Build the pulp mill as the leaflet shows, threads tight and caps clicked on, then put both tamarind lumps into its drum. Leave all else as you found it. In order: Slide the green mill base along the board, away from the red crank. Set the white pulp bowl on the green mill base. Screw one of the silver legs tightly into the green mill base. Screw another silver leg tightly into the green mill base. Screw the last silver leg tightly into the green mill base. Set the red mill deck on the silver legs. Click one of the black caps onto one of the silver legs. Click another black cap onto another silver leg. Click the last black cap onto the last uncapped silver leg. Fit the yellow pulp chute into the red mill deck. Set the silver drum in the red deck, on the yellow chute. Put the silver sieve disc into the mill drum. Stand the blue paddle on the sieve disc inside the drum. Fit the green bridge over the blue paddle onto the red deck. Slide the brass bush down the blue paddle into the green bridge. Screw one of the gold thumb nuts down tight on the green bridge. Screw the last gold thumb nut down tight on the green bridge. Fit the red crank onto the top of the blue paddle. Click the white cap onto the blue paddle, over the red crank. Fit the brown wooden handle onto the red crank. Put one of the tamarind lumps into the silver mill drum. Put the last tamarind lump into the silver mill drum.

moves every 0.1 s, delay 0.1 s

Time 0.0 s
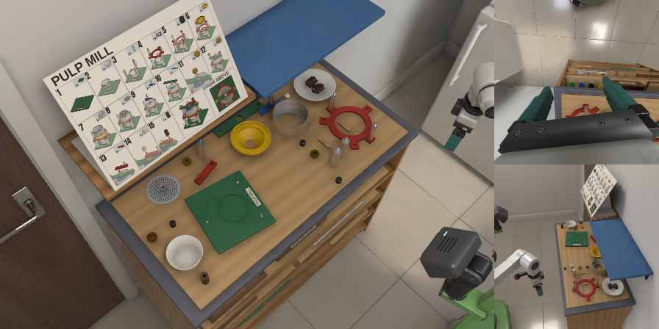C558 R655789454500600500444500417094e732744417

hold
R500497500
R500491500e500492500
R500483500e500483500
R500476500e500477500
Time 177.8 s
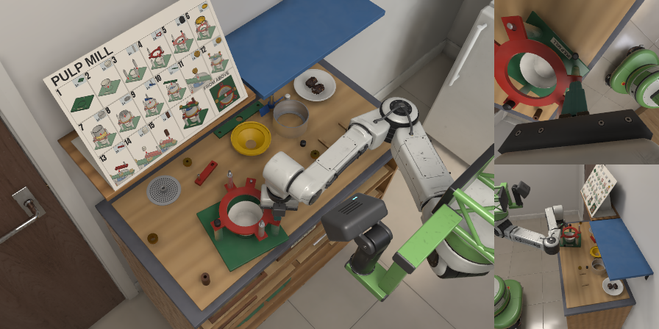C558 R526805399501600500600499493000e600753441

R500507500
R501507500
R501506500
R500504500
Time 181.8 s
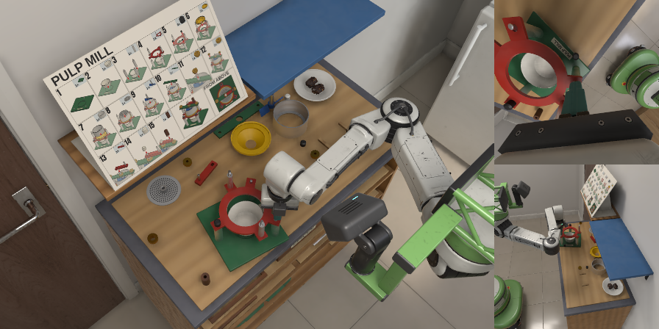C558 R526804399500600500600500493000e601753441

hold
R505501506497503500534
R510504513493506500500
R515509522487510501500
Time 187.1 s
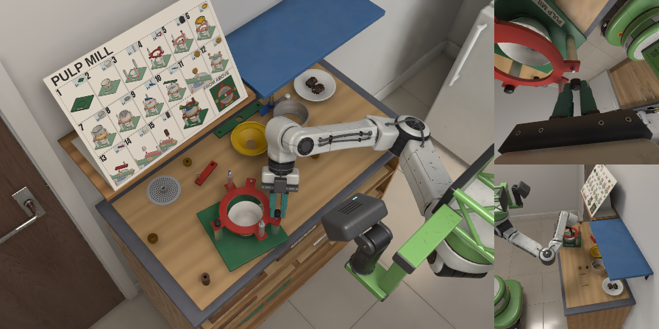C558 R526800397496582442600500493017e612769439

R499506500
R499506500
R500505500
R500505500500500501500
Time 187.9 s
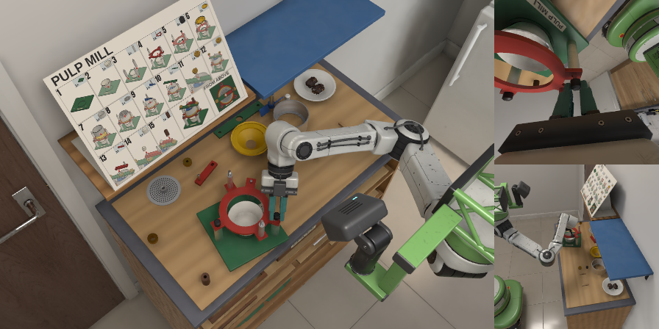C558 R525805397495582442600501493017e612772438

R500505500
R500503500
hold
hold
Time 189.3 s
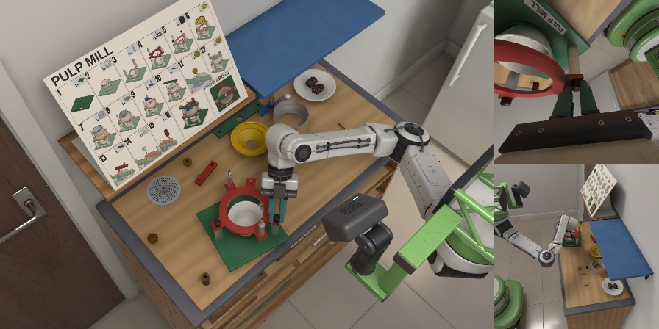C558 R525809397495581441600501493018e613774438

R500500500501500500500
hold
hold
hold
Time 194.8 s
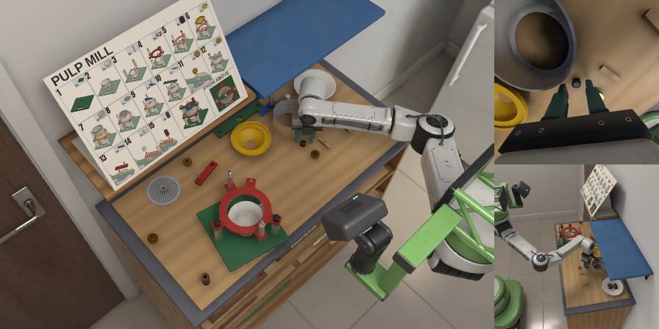C558 R552830480500600500600500493034e628767439

hold
hold
R500508500
R500515499
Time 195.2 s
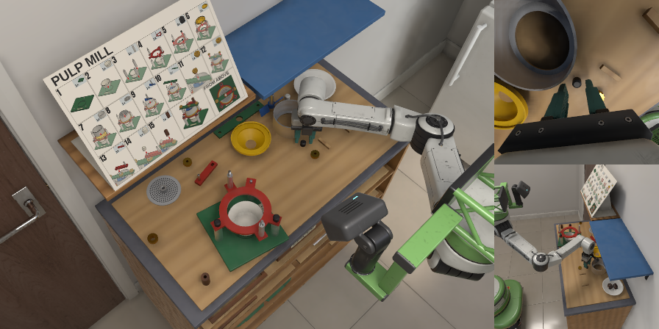C558 R552831480500600500600500493034e628767439

R500516499
R500511500
R500506500
hold
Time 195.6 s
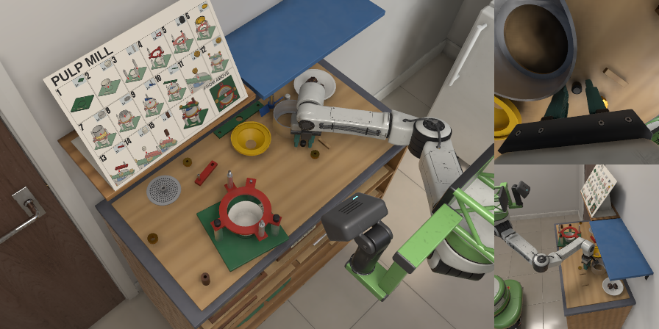C558 R552836479500600500600500493034e627770438

hold
R500500500500500500466
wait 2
R500499500
hold
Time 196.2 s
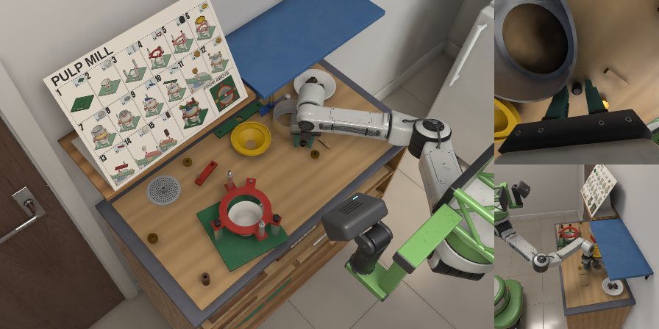C558 R552837479500600500600500493028e627770438

hold
hold
hold
R499496498
R498493496
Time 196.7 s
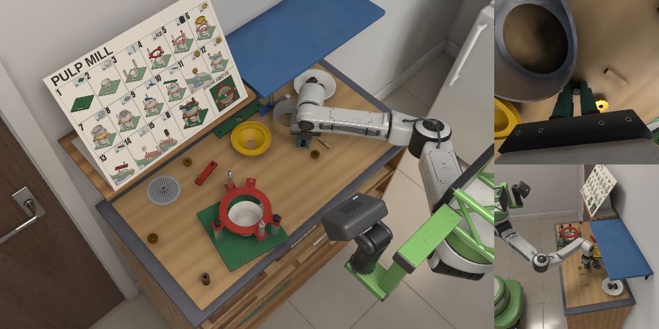C558 R552837479500600500600500493018e627770438

R494490490e500493502
R490488482
R483483470
R478478459
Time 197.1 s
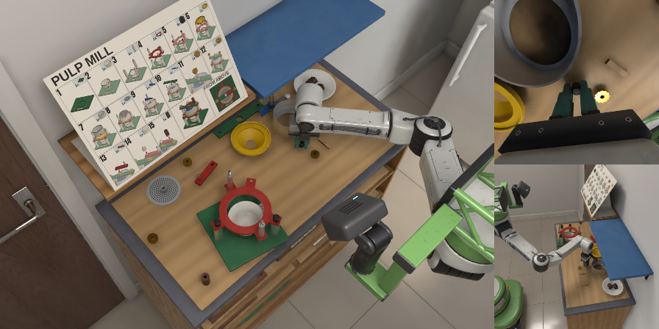C558 R549833475500600500600500493018e627768439

R475474452
R474472449e486489504
R469471452e477484505
R463468458e467484504
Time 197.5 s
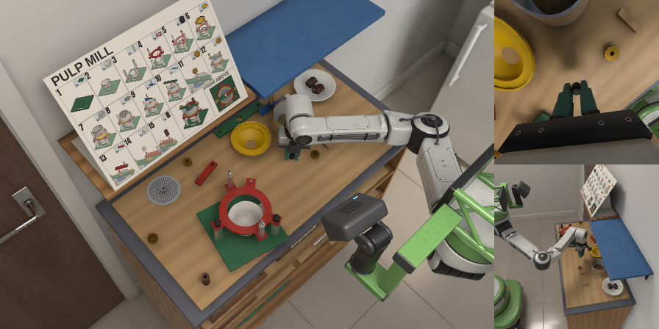C558 R541824459500600500600500493018e624766440

R458468462e459485502
R456470463e456484500
R458472465
R461475468
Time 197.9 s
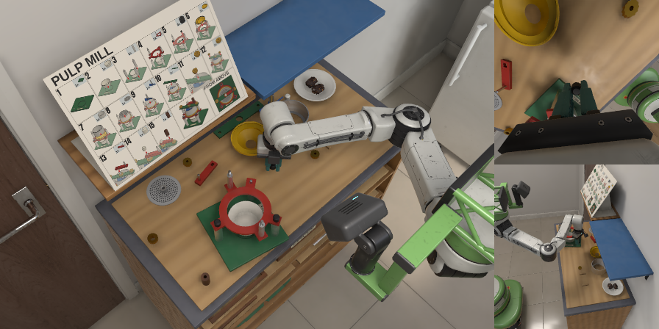C558 R522810440500600500600500493018e608759441

R470482475
R479489482
R490495491500500500500
R497498497
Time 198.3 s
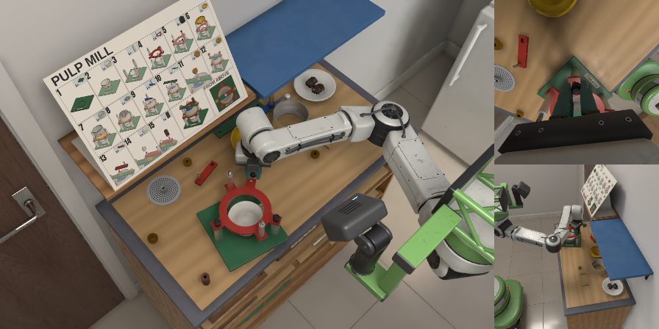C558 R509802429500600500600500493018e594755439

hold
hold
R500500500
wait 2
R500501500
R500503500
R501505500
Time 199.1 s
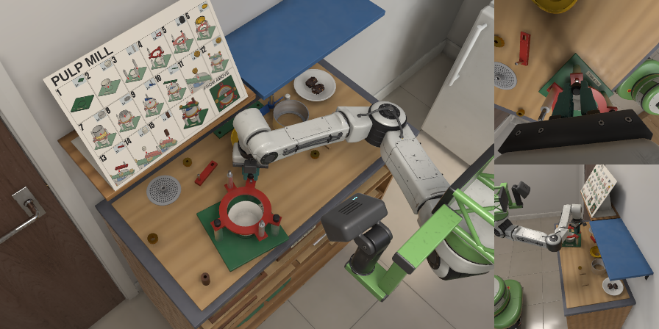C558 R508802429500600500600500493018e593754439

R501506499
R501506499
R500505499
R500505500
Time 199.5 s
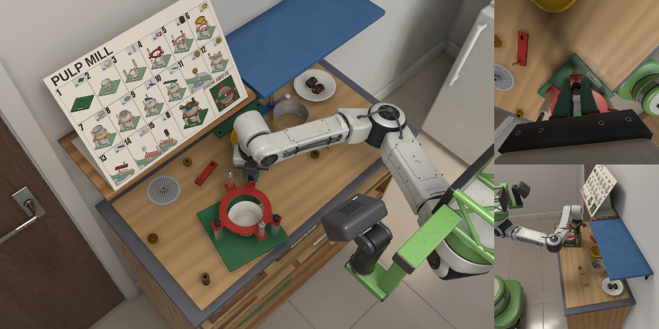C558 R508804428500600500600500493018e593756439

R500506500
R500506500
R500505500
R500505500
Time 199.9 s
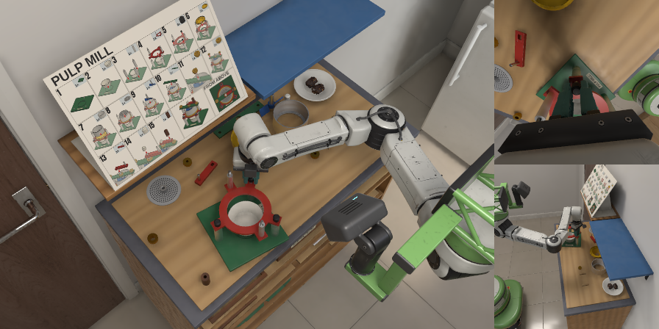C558 R508807428500600500600500493018e593758439

R500505500
R500500500
hold
hold
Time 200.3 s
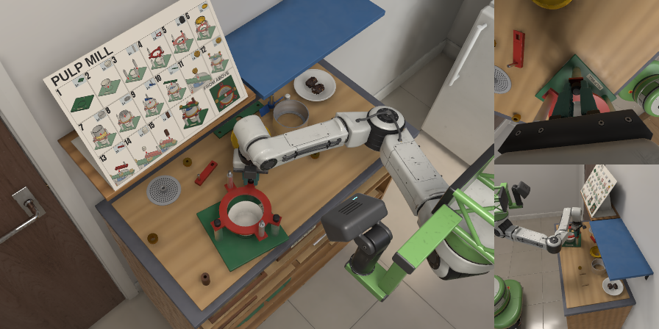C558 R508809428500600500600500493018e593759438

R500499500
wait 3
R500500500499500501500
R500501499
hold
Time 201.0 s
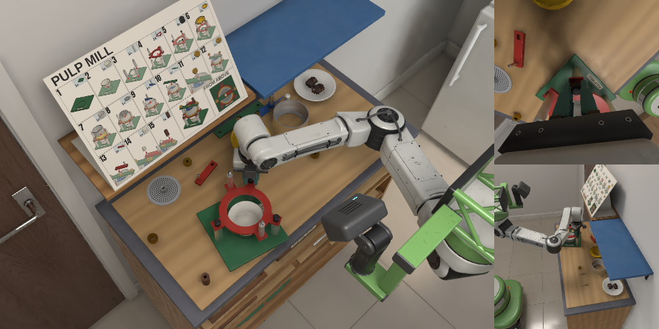C558 R508808428500600500600500493018e593759438

R501501499
hold
R501500500
hold
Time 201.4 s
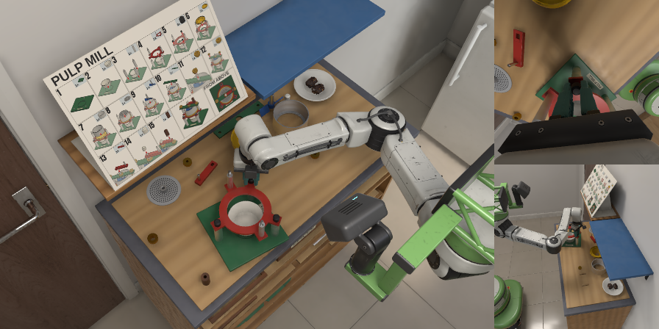C558 R508808428499600499600501493018e594759439

R500499501
hold
R499500500
R499500499
hold
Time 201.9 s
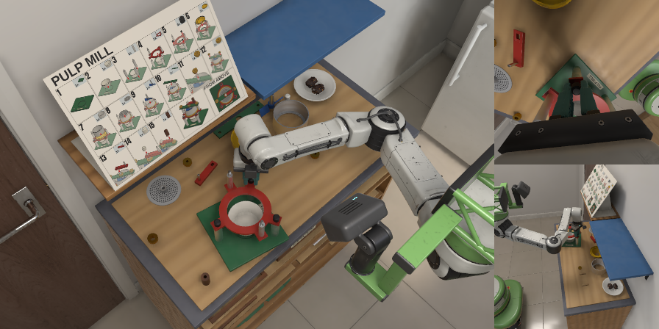C558 R508808428499600499600501493018e594759438

R500499499
R501499499
hold
R501500500
R500501500
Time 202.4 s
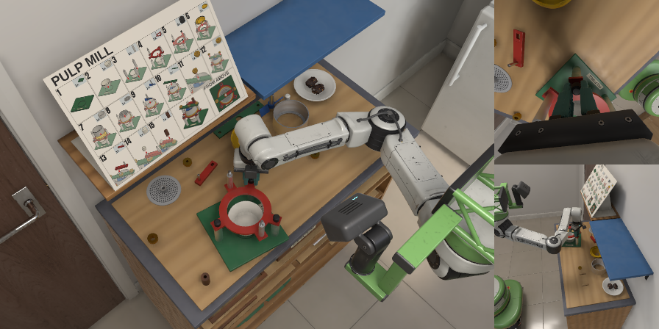C558 R508808428499600499600501493018e594759439

R500503500
hold
hold
R500500500
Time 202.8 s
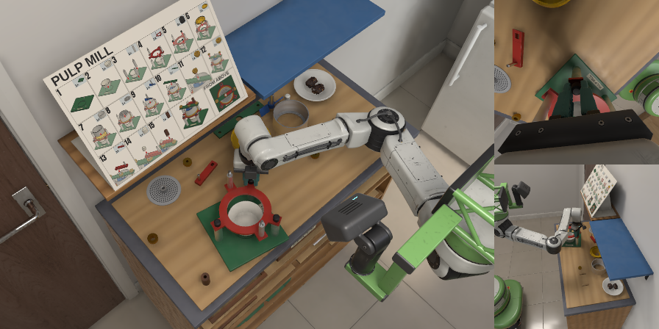C558 R508809428499600499600501493018e594760438

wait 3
R500502500
R500504500
R501506500
R501508500
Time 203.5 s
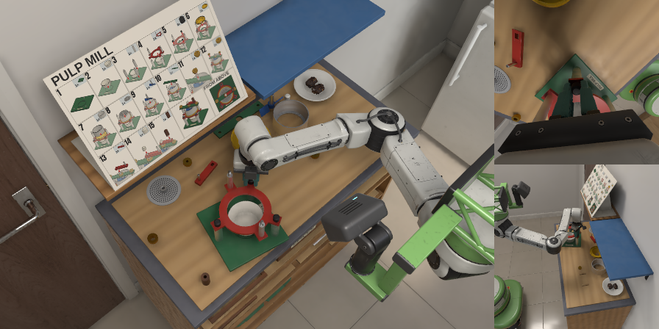C558 R508810428499600499600501493018e594760438

R501510500
R501513500
R501515500
R500517500
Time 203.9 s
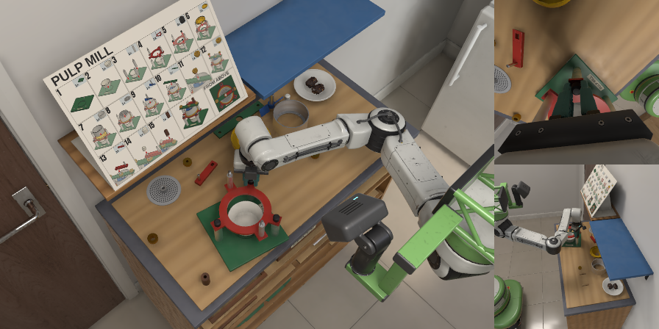C558 R508810428499600500600501493018e594760438

R500519499
R500500500500500500500
R500500500499500500500
hold
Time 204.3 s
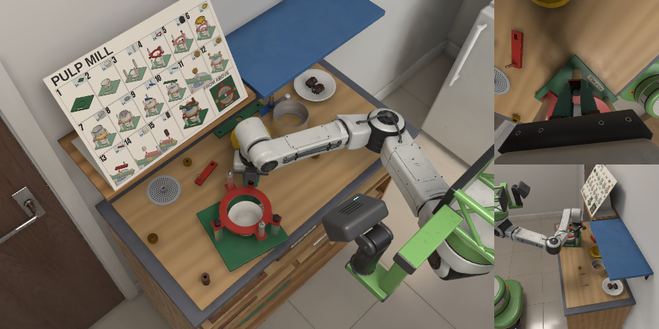C558 R508811428499600500600501493018e594761438

hold
hold
hold
R500499500
R500498499
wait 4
R500499500
R500500500
hold
hold
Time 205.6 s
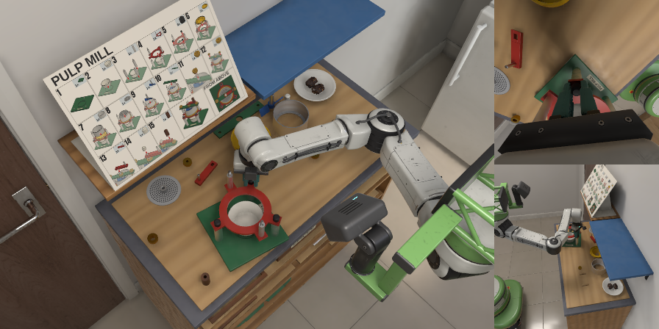C558 R508811428499600499600500493018e594761438

R500500499499500500511
hold
hold
hold
hold
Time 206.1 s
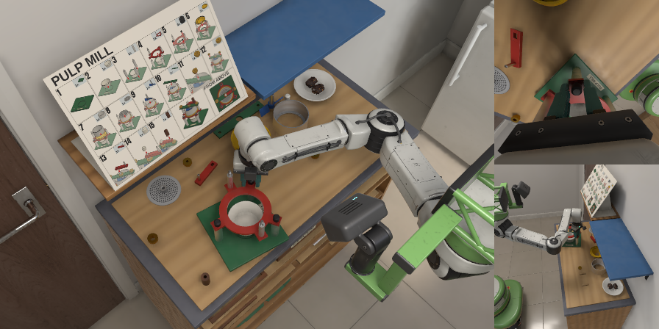C558 R508811428500600499600500493029e593761438

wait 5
R501498500
R501495501
R500492501
R500491500
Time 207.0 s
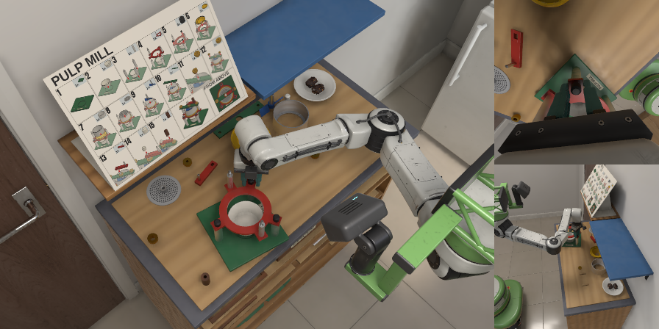C558 R508809428500600499600500493029e594761438

R500491500501499500500
R500490502501498500500
R499491505502497500486
R499492508503496500500
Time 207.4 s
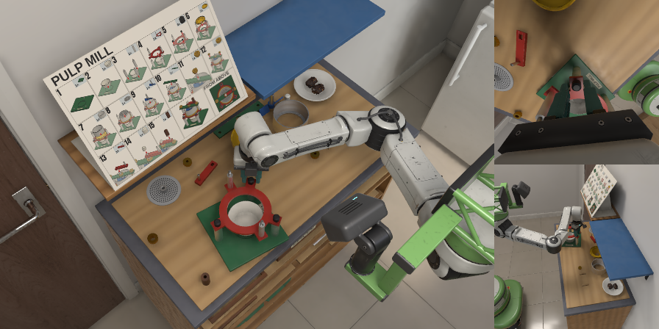C558 R508805429499600500600501495029e594758439

R499494511504495500500
R499495514506493500500
R498497517508491500500
R497500521510488501500
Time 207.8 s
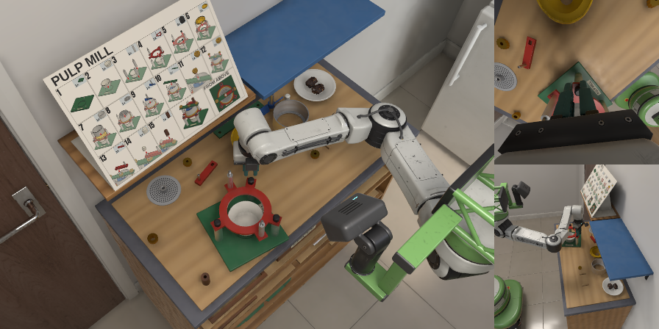C558 R508803434499600507600500504015e593756439

R495507527512484502500e506494502
R493515535515481503500
R490522542516479505500
R487528545516478506500
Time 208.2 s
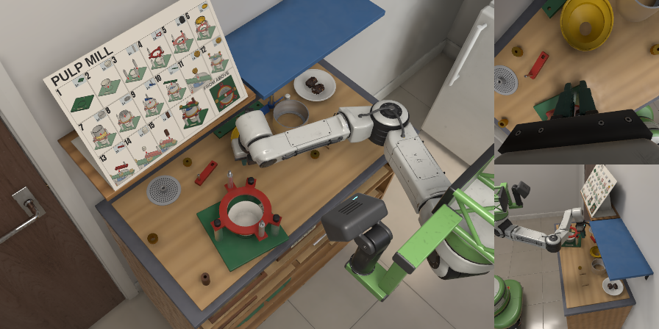C558 R505807447493597524596500527015e595754439

R487528544516479507500
R488525539515479508500
R490519529513481508500
R493512518510485508500
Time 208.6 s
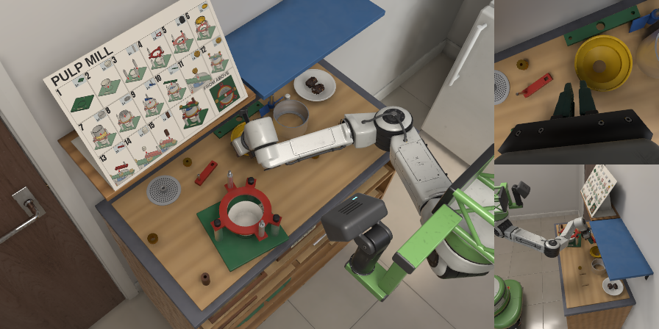C558 R501818464474588539583500555015e600761440

R495506508507490506500
R497502504504494504500
hold
hold
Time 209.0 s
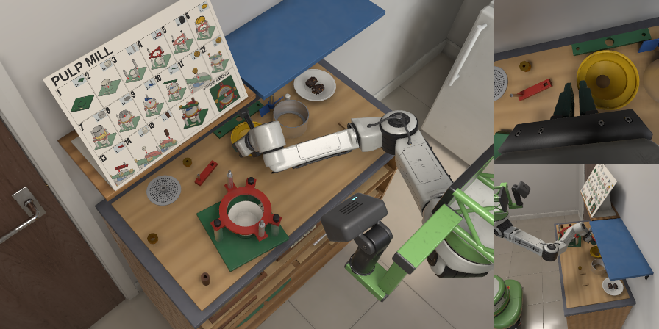C558 R499821468463582543575500566015e605765440

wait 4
R498504503
R496509506501500500500
R494512507
R494512507
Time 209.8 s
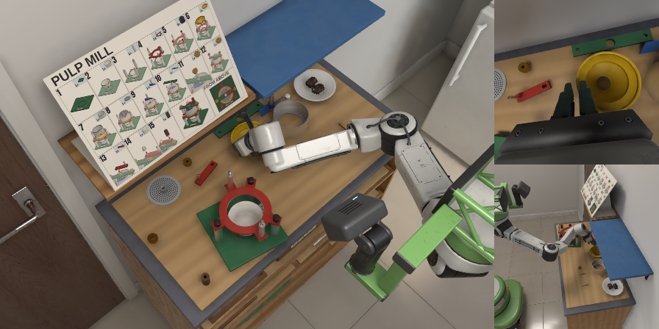C558 R498823469463582543575500566015e605766439

R495510505
R497506503
R499502501
R500500500
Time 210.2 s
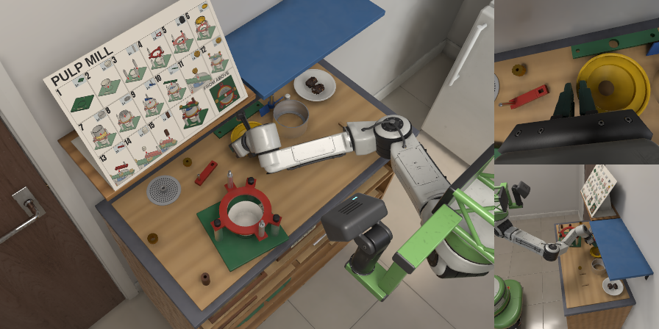C558 R496827471463582544575499566015e602768438

R500500500500500501485
hold
hold
hold
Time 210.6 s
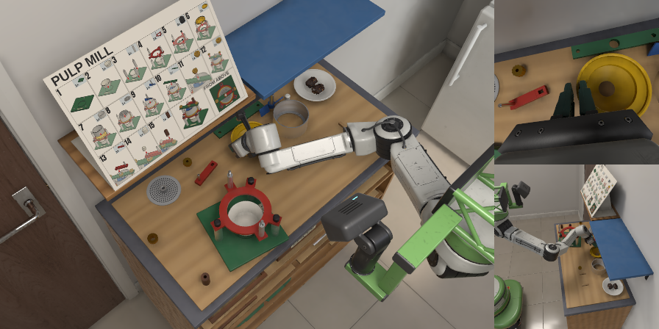C558 R496827472462582544575500566012e602769438

hold
hold
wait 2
R501495499
R501489498
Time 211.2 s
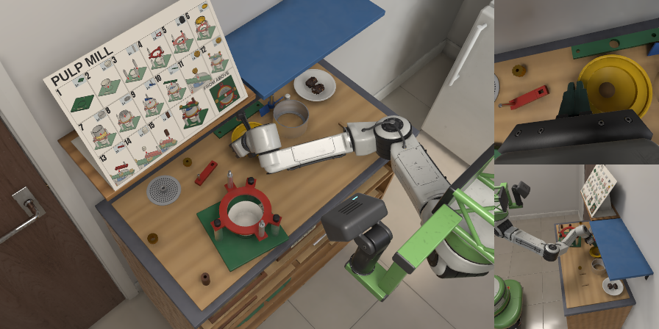C558 R496827472462582544575500566004e602769438

R502482490500504500500e499488503
R503476481500508499500
R508469468500512499500
R514464460500515500500
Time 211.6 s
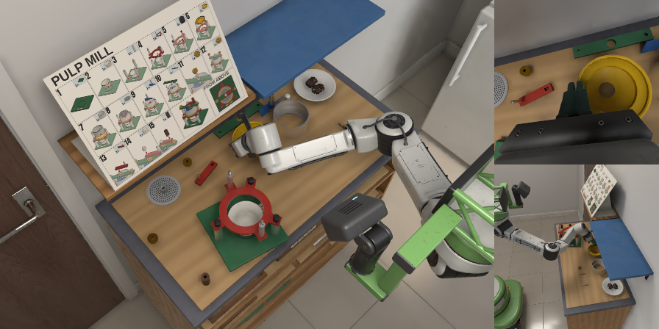C558 R496820467465582545579500561004e602765439

R519463454500517500500
R521465451500518499500
R520469447500517499500
R515473444500515500500e476474498
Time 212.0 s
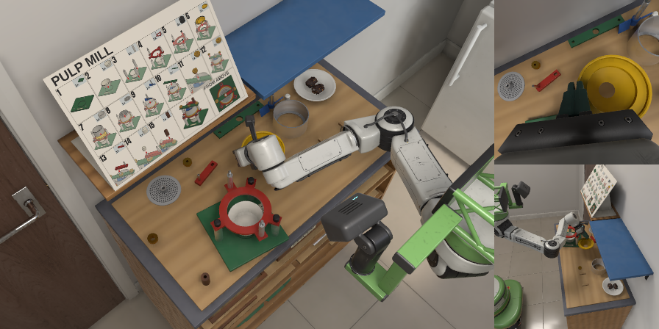C558 R503806449476582552591500542004e600760440

R504479441500513500500e463451495
R493484440500510499500
R479491443499507499500
R469496450499505499500
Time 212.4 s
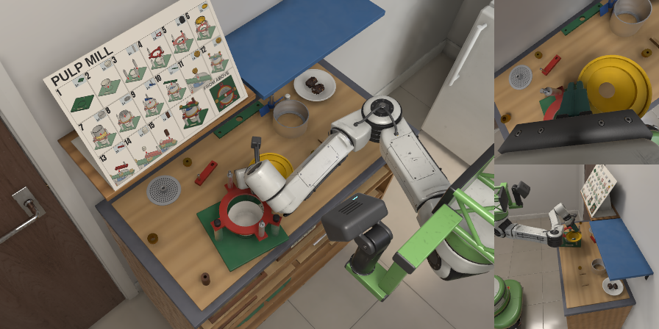C558 R505797425486581556597500524004e587748437

R466499461
R471501471
R480502481
R487502489
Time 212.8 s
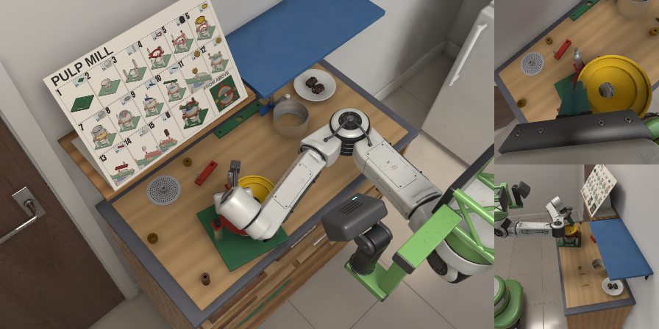C558 R492796409489582556598499520004e567749428

R492504495
R496506498
R499508499
R500509500
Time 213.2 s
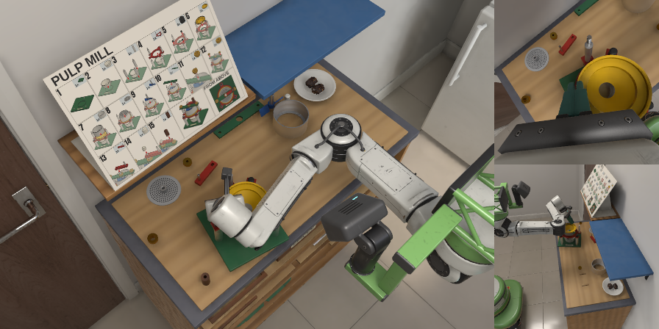C558 R488798405489582556598500520004e563750425

R500509500
R501508500
R501505499
hold
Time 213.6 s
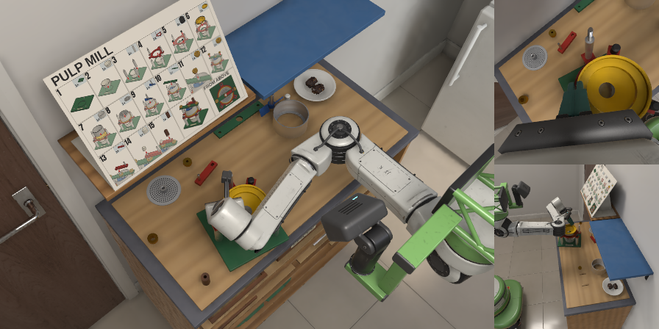C558 R488802405489582556598500520004e563752425

R500500500
hold
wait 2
R499506502e499494500
R499513503e499491500
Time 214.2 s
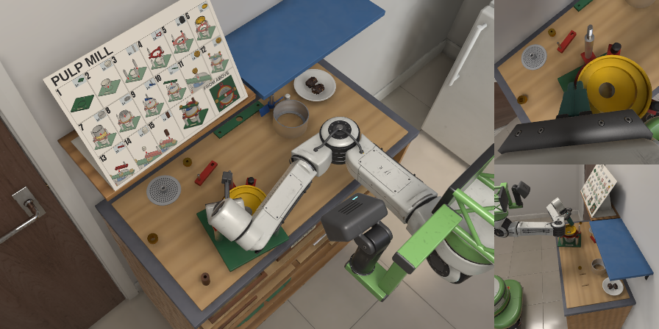C558 R488802405489582556598500520004e563753425

R499513503e499490500
R500509501e499493500
R501506500e498496499
hold
